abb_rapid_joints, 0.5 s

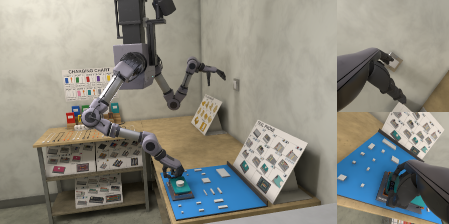R joints -40 29 114 23 -34 2, 262 -367 44, 0 2 -100, 98 18 0, 15, tips 15 25 108, 23 66 110, 5 44 67, -12 42 59, -27 39 54. L joints 18 14 140 0 -100 0, 480 345 444, 35 24 -91, -93 1 -35, 96, tips 15 12 123, 26 -105 124, 5 -106 125, -16 -106 122, -40 -102 103. Torso joints 570. Base. Camera 474 -1578 665, -18 96 -22, 98 17 -5
T_ROB_R: MoveAbsJ [-40.2,29.4,114.0,23.3,-34.3,2.2], vmax, fine, tool0;
T_ROB_R: g_MoveTo 14.9;
T_ROB_R: Set_thumb [15.3,24.8,108.5];
T_ROB_R: Set_index [22.6,65.6,109.6];
T_ROB_R: Set_middle [5.0,43.9,66.6];
T_ROB_R: Set_ring [-11.6,41.9,58.6];
T_ROB_R: Set_little [-27.4,38.6,54.0];
T_ROB_L: MoveAbsJ [18.2,13.9,139.9,0.1,-100.2,-0.1], vmax, fine, tool0;
T_ROB_L: g_MoveTo 96.0;
T_ROB_L: Set_thumb [15.0,12.0,123.1];
T_ROB_L: Set_index [25.9,-105.4,124.4];
T_ROB_L: Set_middle [5.0,-106.2,125.3];
T_ROB_L: Set_ring [-16.1,-106.3,121.7];
T_ROB_L: Set_little [-39.7,-102.0,103.2];
Set_torso [569.7];
Set_base [0.0,0.0,0.0];

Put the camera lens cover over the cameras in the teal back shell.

T_ROB_R: MoveAbsJ [-39.9,29.2,113.5,23.6,-34.2,1.7], vmax, fine, tool0;
T_ROB_R: g_MoveTo 16.3;
T_ROB_R: Set_thumb [15.2,23.8,108.4];
T_ROB_R: Set_index [22.6,66.6,109.6];
T_ROB_R: Set_middle [5.0,43.9,67.1];
T_ROB_R: Set_ring [-11.5,41.6,58.9];
T_ROB_R: Set_little [-27.1,38.7,53.9];
T_ROB_L: Set_thumb [15.0,11.9,123.1];
Set_base [0.0,0.1,0.0];
